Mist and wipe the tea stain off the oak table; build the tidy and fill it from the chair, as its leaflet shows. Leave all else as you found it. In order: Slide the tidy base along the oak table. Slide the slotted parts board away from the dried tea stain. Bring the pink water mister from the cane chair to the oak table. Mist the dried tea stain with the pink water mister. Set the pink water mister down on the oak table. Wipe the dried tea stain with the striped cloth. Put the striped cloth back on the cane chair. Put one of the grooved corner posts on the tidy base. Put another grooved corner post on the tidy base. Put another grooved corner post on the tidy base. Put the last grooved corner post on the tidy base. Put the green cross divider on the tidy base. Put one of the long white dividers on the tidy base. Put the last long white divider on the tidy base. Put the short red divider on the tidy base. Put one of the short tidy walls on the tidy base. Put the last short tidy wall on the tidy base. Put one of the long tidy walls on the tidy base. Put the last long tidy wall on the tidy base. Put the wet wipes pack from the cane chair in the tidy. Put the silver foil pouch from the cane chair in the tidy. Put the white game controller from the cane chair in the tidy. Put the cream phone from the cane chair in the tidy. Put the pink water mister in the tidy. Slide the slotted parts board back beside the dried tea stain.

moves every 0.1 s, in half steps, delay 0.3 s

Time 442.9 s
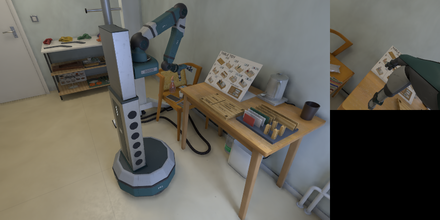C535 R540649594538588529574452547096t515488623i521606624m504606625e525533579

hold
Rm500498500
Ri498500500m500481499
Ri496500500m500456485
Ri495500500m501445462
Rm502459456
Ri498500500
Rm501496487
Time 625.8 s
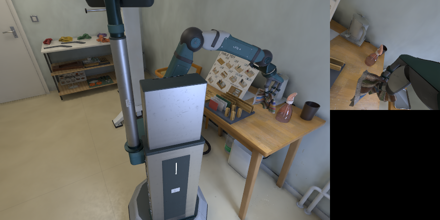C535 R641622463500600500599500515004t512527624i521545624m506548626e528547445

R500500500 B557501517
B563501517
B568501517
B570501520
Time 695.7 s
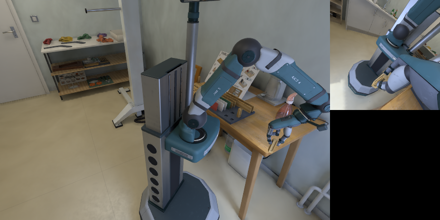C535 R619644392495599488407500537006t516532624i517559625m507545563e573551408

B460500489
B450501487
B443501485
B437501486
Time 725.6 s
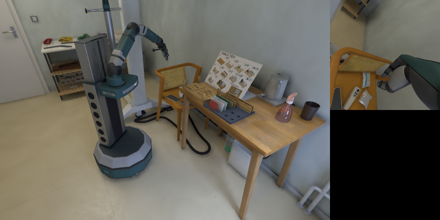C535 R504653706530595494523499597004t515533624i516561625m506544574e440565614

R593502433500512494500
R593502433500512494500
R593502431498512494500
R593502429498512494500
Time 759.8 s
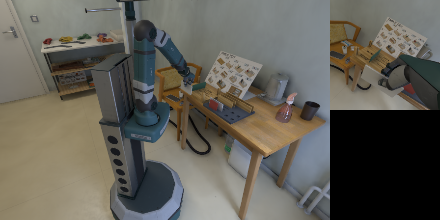C535 R538645538485596524586500552001t515538624i524554625m506554625e480541454

R536500526500502498500
R573502547502504496500
R593506561502504496500
R595504561502504496500
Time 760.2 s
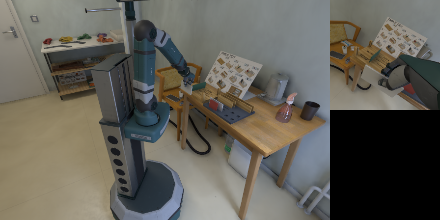C535 R538645539485596524586500551001t515538624i524554625m506554625e480541454

R595504561502504494500
R595504561504504494500
R595504561504504494500
R595502559502502494500
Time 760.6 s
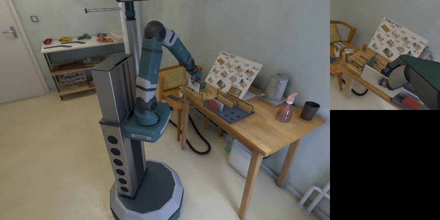C535 R555646550488596525587498549001t515538624i524554625m506554625e491544466

R595502561502502494500
R589502557502502494500
R558502535
hold
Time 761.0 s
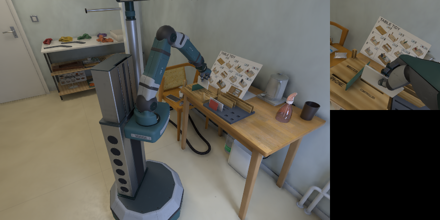C535 R577646565492596526588494547001t515538624i524554625m506554625e507554481

hold
R500498498502500498500
Rt502511496m500495498
hold
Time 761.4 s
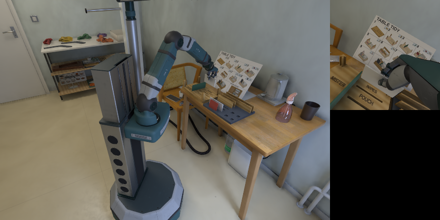C535 R586647571494596527588492547001t515538624i524554625m506554625e512558485

hold
hold
R498524504
R496550508
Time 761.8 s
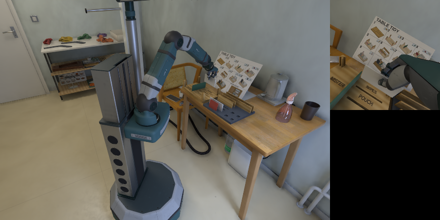C535 R587647571495596527588491547000t516539624i524554625m507554626e512558485

R498566508
R498564502502500498500
R498554498
R498538498500500500500
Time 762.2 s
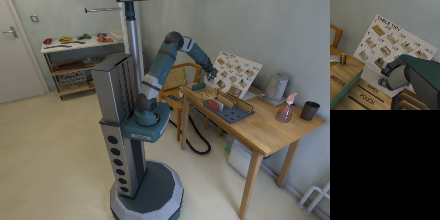C535 R586654572495596527588492547000t516539624i524554625m507554626e514561488

R500520500
hold
hold
hold
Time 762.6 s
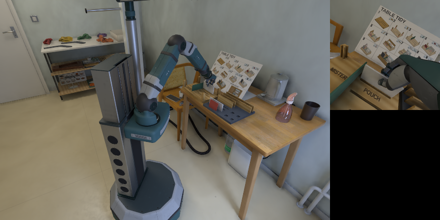C535 R586663572495596528588491547000t516539624i524554625m507554626e516563490

R500502500
R500504498
R500510498
R500512500
R500514500
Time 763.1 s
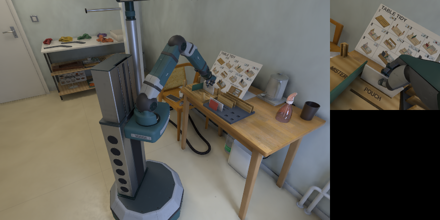C535 R586664572495596528588491547000t516539624i524554625m507554626e516564491

R500514500
hold
hold
hold
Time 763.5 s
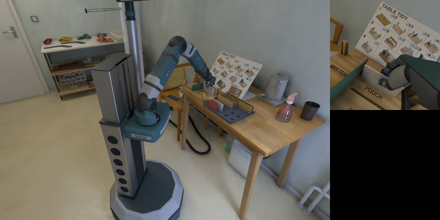C535 R586667573495596528588491547000t517539624i524555625m507554626e517565492

R500502500
R498500504
R498502504
R500506500
R502506496
R502506494
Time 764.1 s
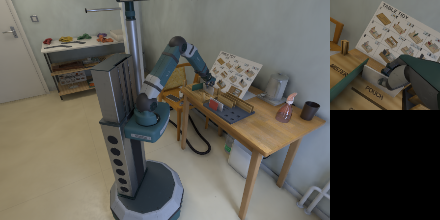C535 R586667573495596528588491547000t517539624i524555625m507554626e517565492

R502504494
hold
hold
Rt499510497m499494497
